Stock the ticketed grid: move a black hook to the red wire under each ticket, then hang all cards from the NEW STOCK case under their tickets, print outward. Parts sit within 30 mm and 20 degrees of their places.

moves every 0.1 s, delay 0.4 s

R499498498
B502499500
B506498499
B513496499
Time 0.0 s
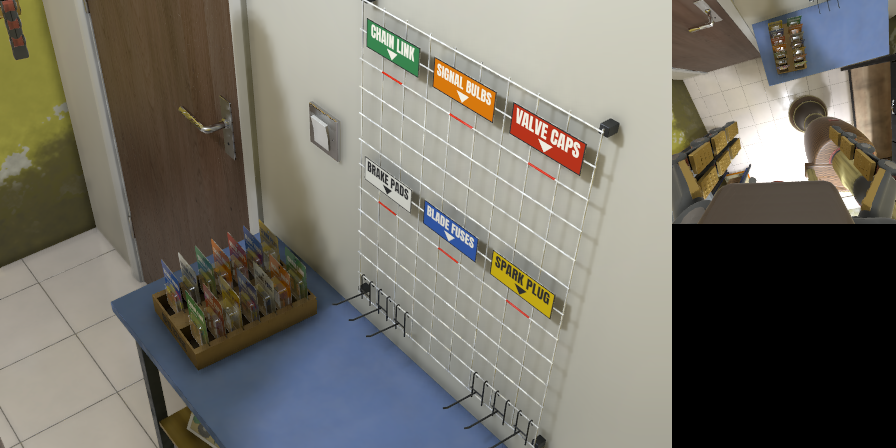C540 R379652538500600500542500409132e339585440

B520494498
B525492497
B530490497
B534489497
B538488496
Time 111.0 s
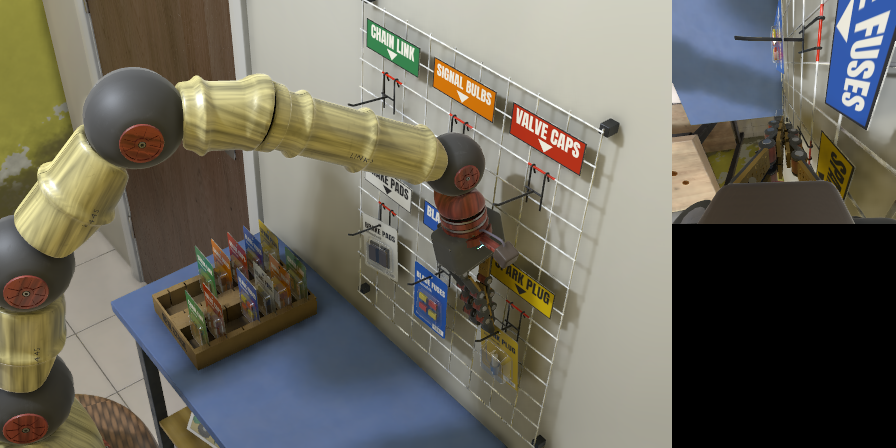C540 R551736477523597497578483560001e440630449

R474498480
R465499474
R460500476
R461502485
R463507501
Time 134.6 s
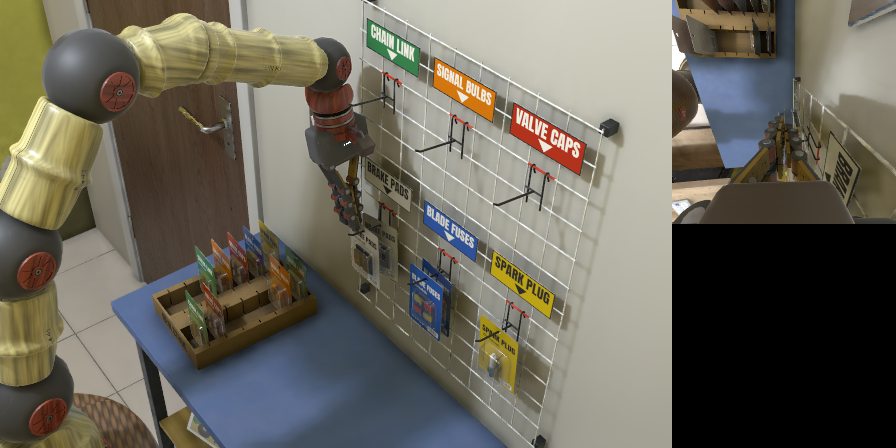C540 R503735536517598491579492560000e424629469

R499498498500500500510
hold
hold
R500493499
R499487498500500500504
R498483497
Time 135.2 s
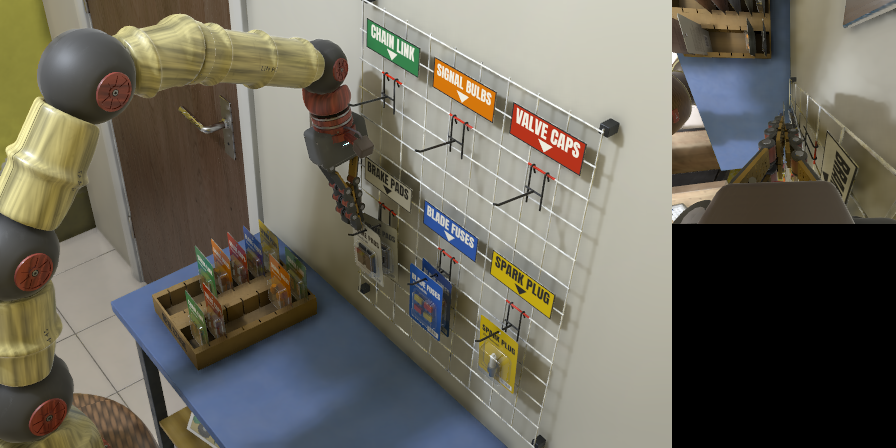C540 R503735536518598492579490560000e424629468

R495483495
R487489489
R477496482
R468499476
R462499474
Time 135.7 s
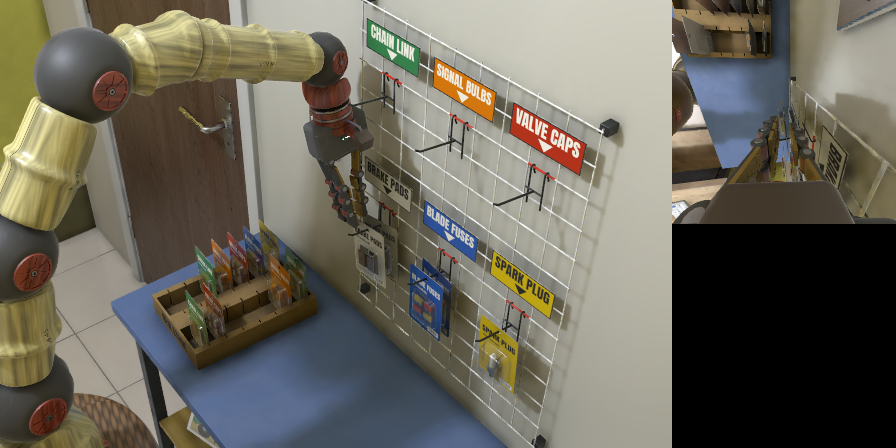C540 R503731535518598492579490560015e422628467

R461504483
R464509497
R467516515499501502500
R469521528498502503500
R470524535498501503500
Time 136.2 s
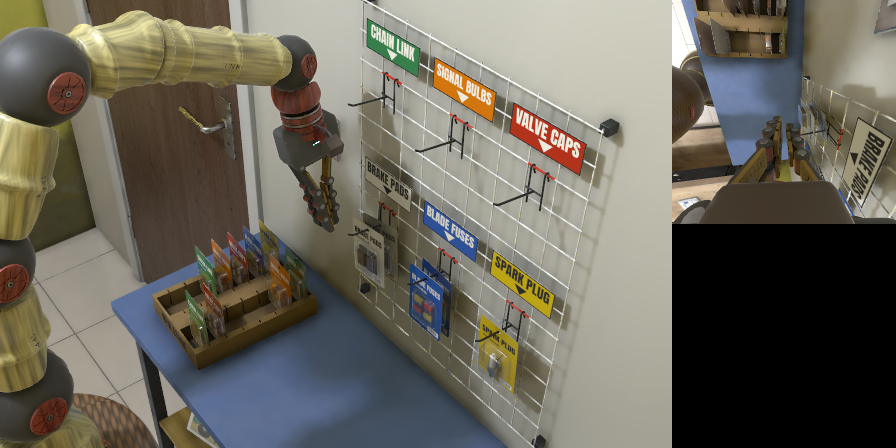C540 R488729525519598493579489560006e410622455

R470523536498501503500
R469522534499502503500
R469522534499502503500
R469522535499501502500
R470523536499501502500
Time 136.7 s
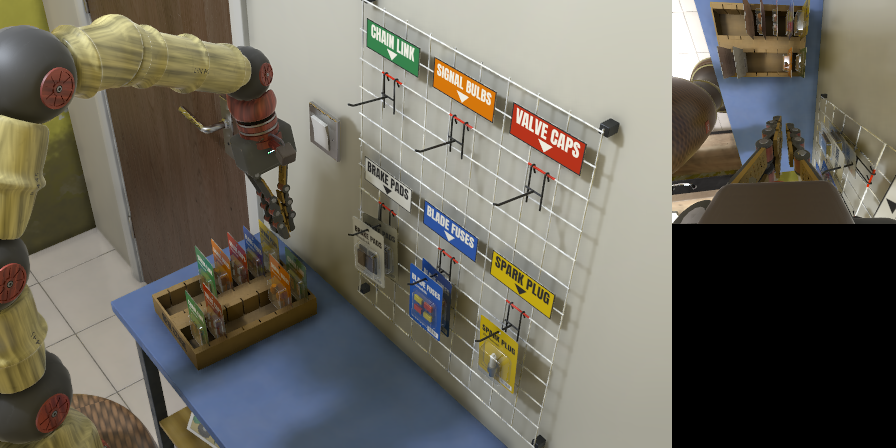C540 R472739536516598490580493559006e410625463

R473525538500501502500
R478526539500501502500
R486527541
R493527542501500501500
R499525538
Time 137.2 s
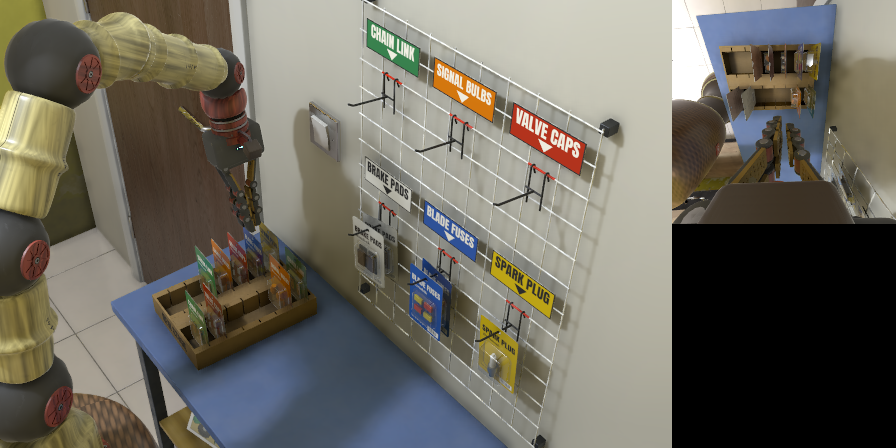C540 R455752556512598485582498557006e411632481

R503521531
R503513522
R502507513
R501502505
hold
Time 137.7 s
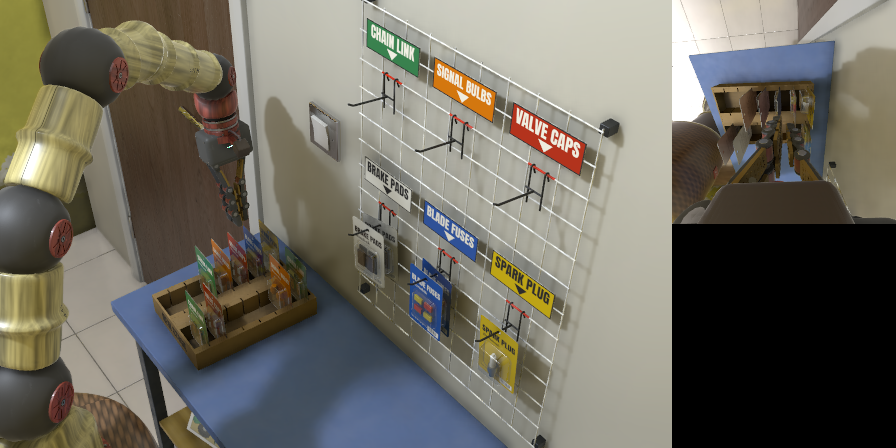C540 R449769580510598484583501556006e414649505

hold
hold
hold
R500498499
hold
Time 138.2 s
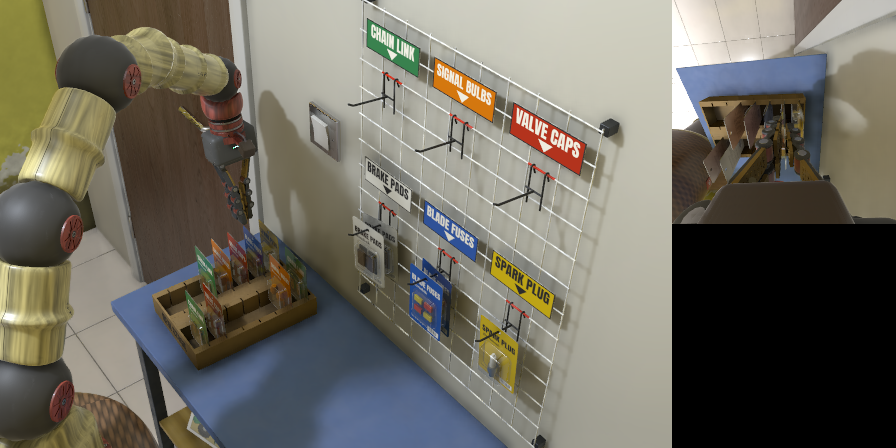C540 R450773586510598485583500556006e415652508

hold
R500498498
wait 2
R499503498500500500511
R499508498
R499512498
R500514499
R500514499501500500500
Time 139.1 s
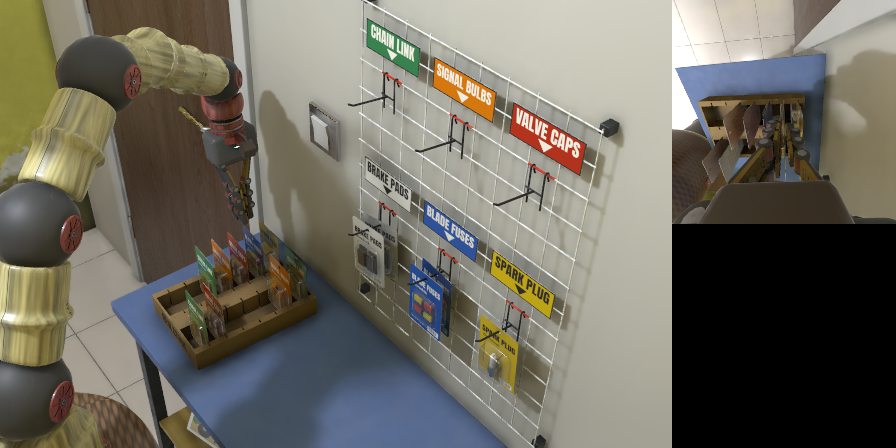C540 R450773586510598485582500557006e415652508

R500510499
R500504499
hold
hold
R499498499500500500483
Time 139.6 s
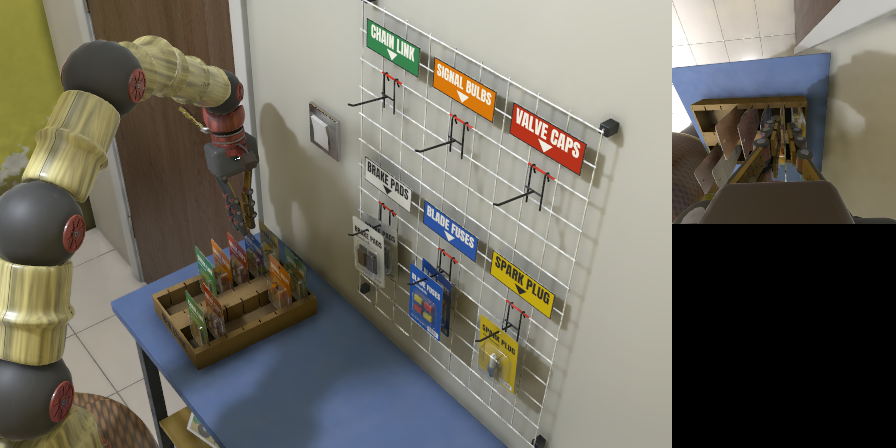C540 R450780586510598485583500556014e416655510

hold
hold
R500498498
hold
hold
R499497499
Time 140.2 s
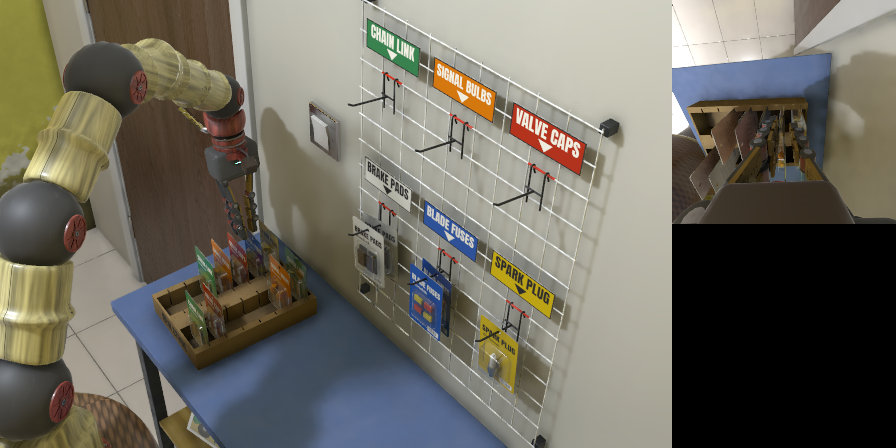C540 R450782586510598485583500556016e416656511

R499493499
R499486499
R500476498
R500468498
R500463498
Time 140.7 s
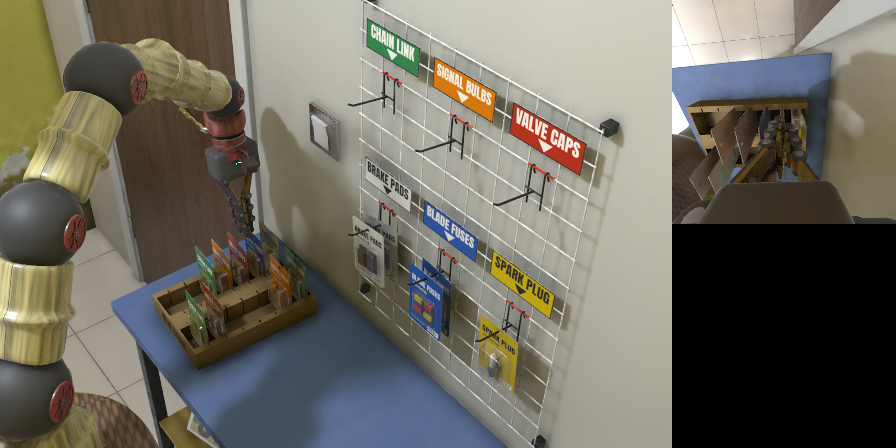C540 R450781586510598485583500556000e416655510

R499461499
R499455499
R499451497
R499455491
R498464482
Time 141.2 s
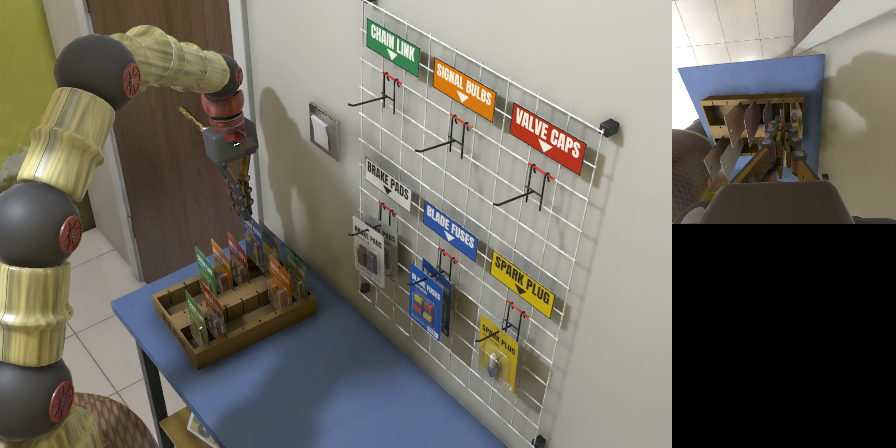C540 R450769585510598486582500557000e415650506

R496476469
R496485458
R503490451
R511492449
R521494452
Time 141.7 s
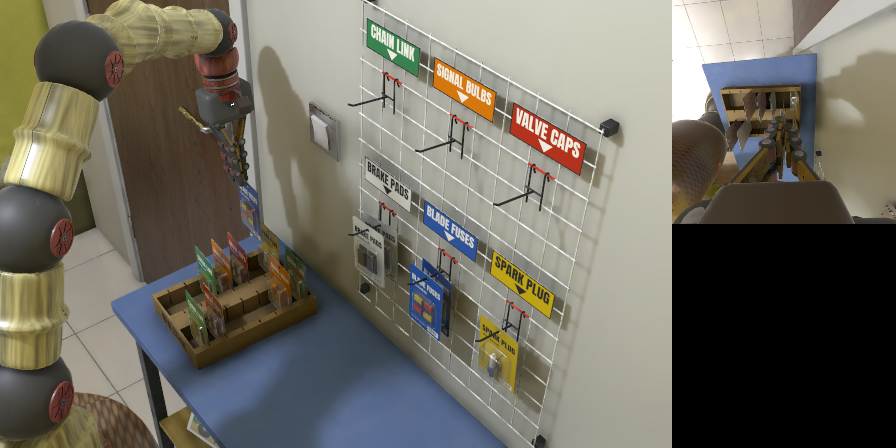C540 R450745581510599486582500557000e411638493

R528494455
R531493457499499500500
R532493457
R531492457
R531493456500499499500
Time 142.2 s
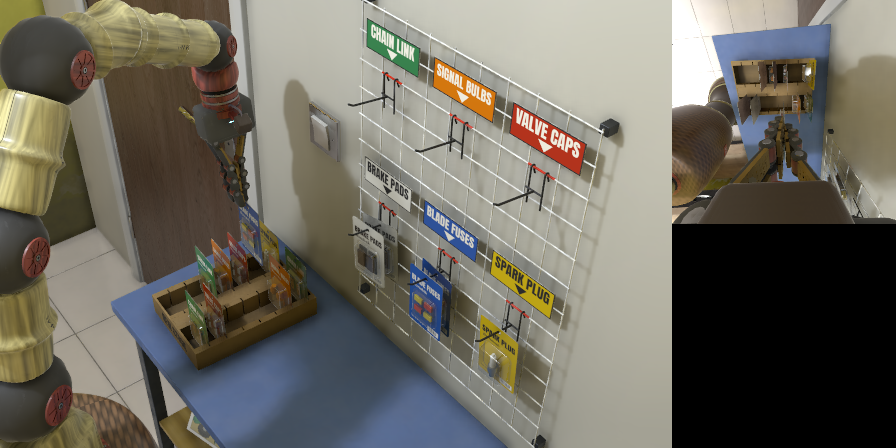C540 R454741557510599486582500557000e410630478

R532493456
R532492457499499499500
R532492457
R532493457499499499500
R532493457
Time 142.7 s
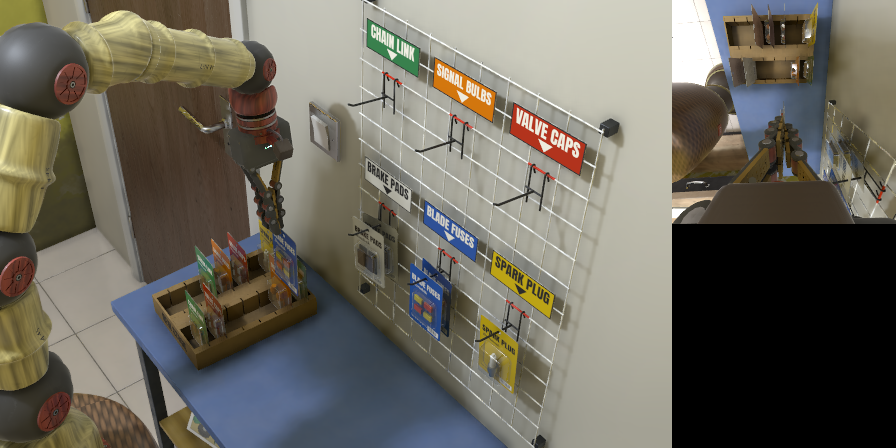C540 R473738532510599487582500558000e412625461

R532493457499499500500
R532492458
R532493462500499499500
R532494472
R533494484
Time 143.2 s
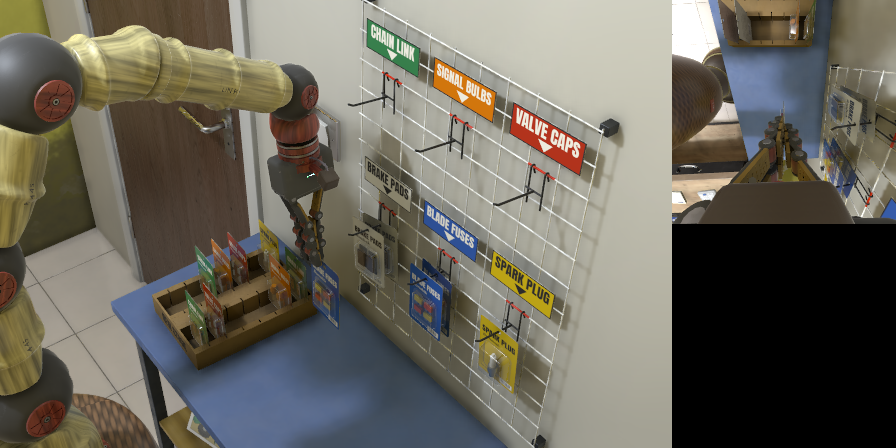C540 R490735509510599487581500559000e413623453

R533496498
R530498507
R522498509
R513498507
R505497503
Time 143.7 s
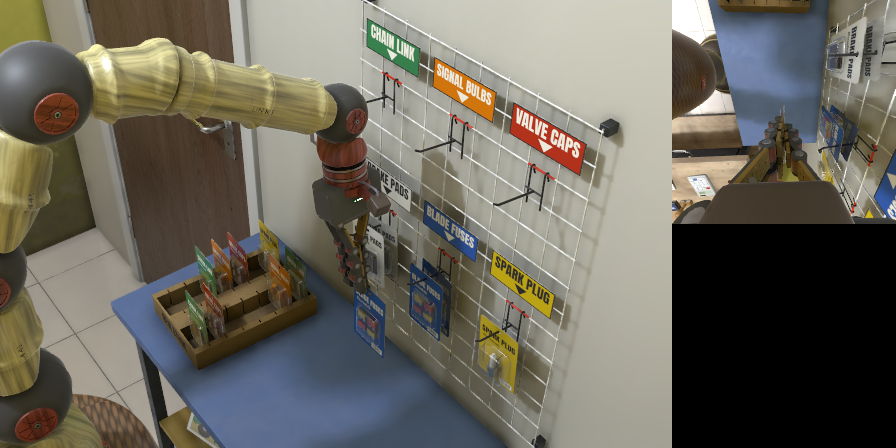C540 R508733494510599487580500560000e420624452

R500497499
hold
hold
R500500499
R502500501500499500500
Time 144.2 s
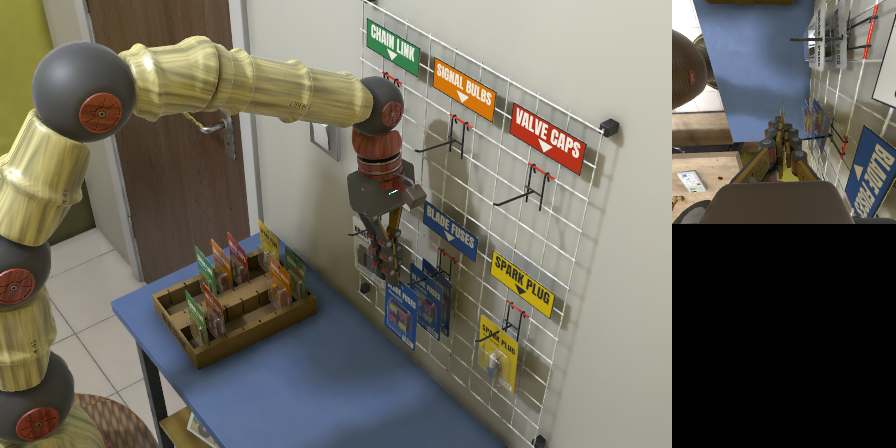C540 R517733499510599486580500560000e426626455

R503499502
R503499502
R503499501
R503499501
R503500501
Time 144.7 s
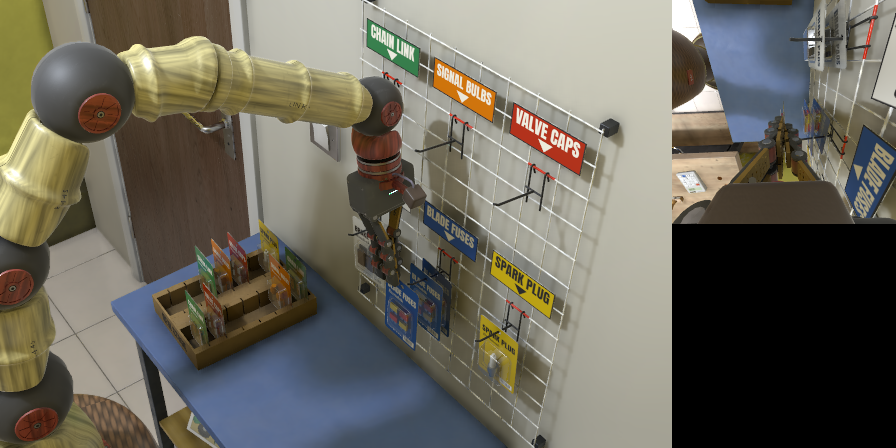C540 R517733499510599486579500561000e427627456

R503501501
R503501502
R503501502
R503501501
R503501501
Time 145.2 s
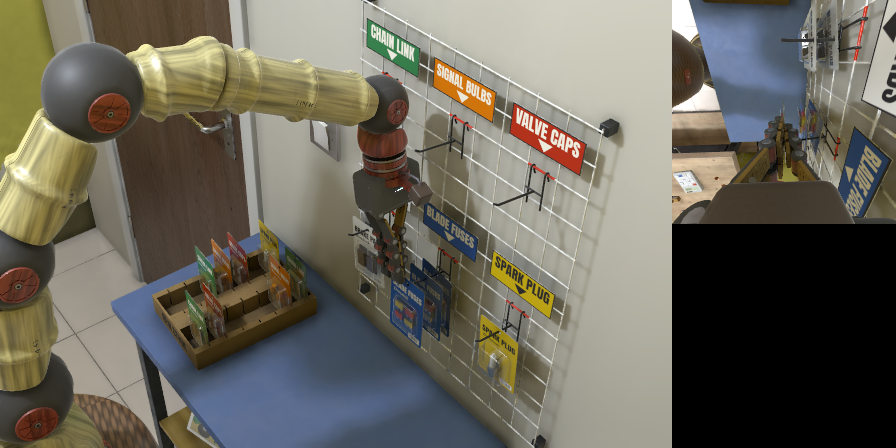C540 R519733501510599486579500561000e429628457

R503500501
R504499502
R504499502
R504500502500500499500
R504499502501499498500
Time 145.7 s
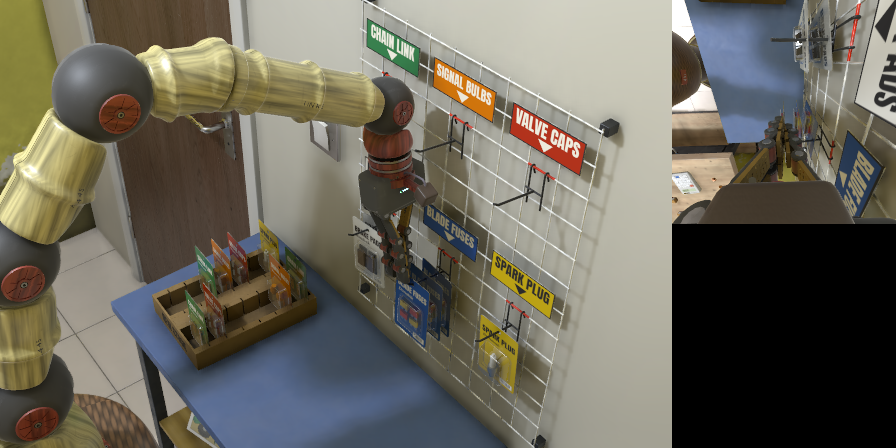C540 R521735502510599486579500561000e431629459

R503499501502499497500
R503499501503500496500
R504499502504500496500
R504499502503500496500
hold
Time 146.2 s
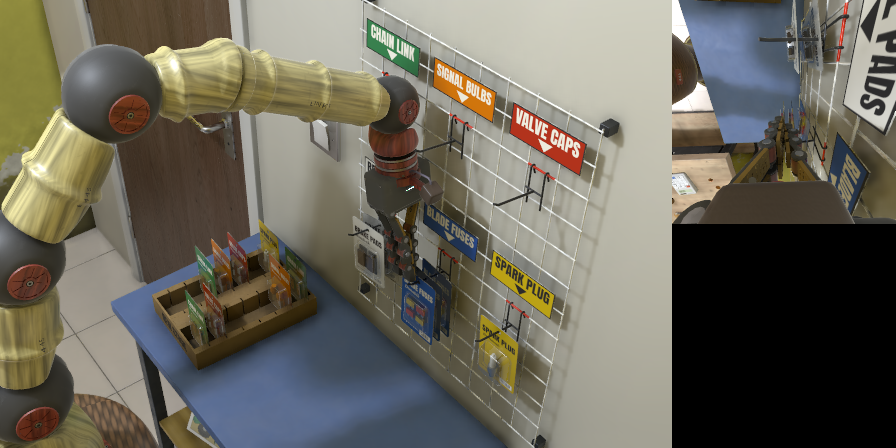C540 R524735504512598487579498561000e432629459

R500498499501500499500
R498498497
R496498496
R496498496
hold
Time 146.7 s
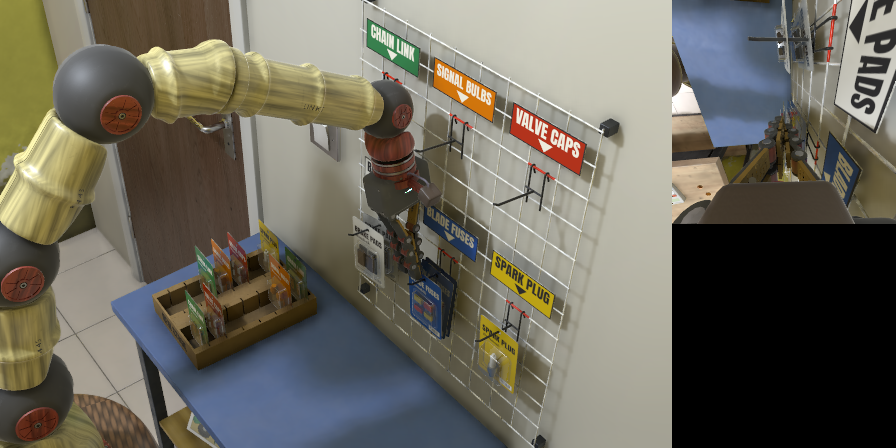C540 R526736505518598491579491561000e430629459

hold
hold
hold
R499498499500500500510
hold
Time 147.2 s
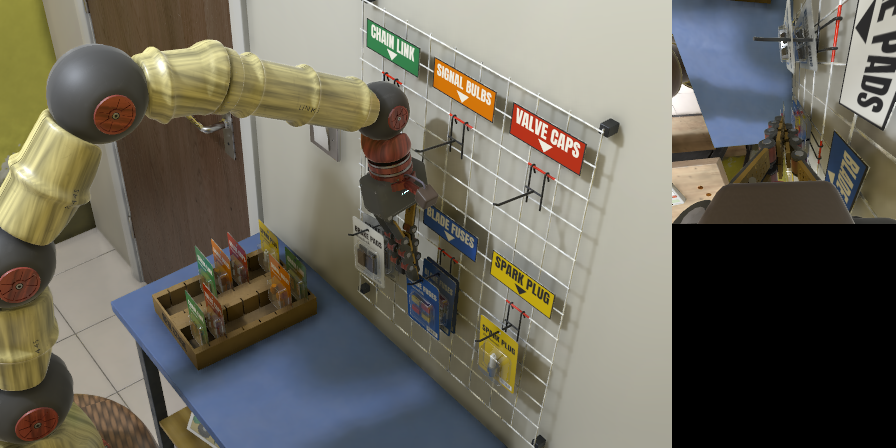C540 R525736505518598492579491561000e429628458

R500495498
R500490498
R498485498500500500505
R496483497
R491486492
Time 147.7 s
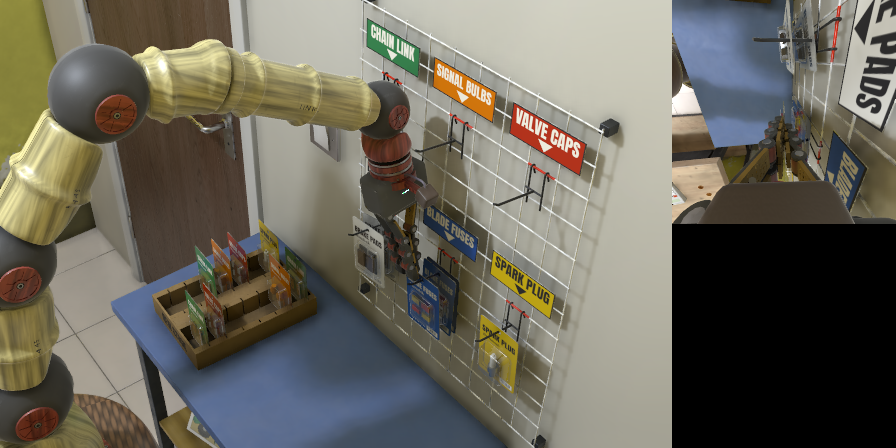C540 R525736505518598492579491561000e429628458

R482492485
R473497479
R465500476
R462502483
R462505496
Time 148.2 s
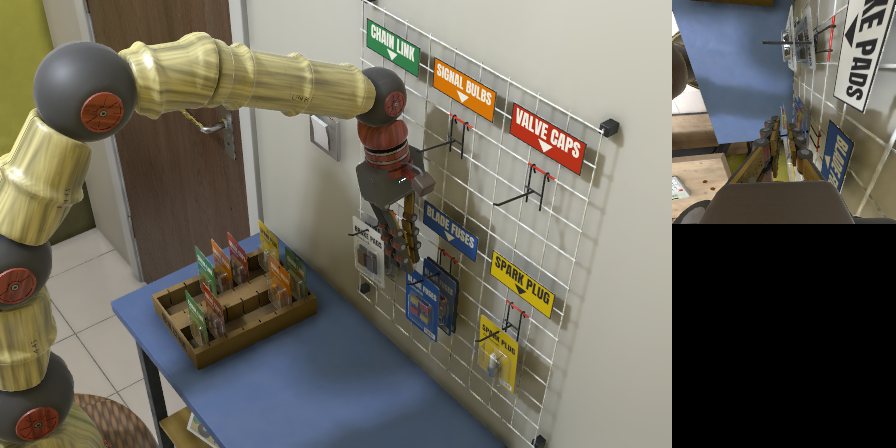C540 R521729502518598492579491561006e424625454

R466510513499501501500
R468514528499501502500
R468516536499501502500
R467517538499501502500
R467516538500501502500
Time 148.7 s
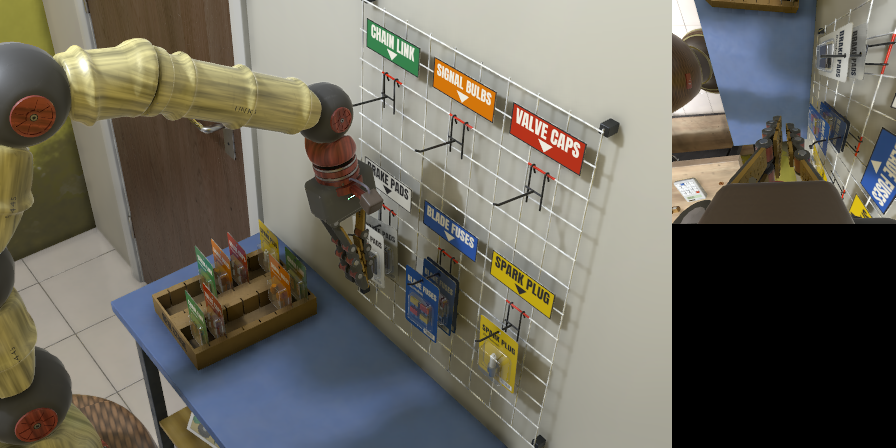C540 R502732498519598491579490561006e411622448

R468515538500501502500
R468515538500501503500
R468516539500501503500
R468516539500501502500
R468516539500501502500
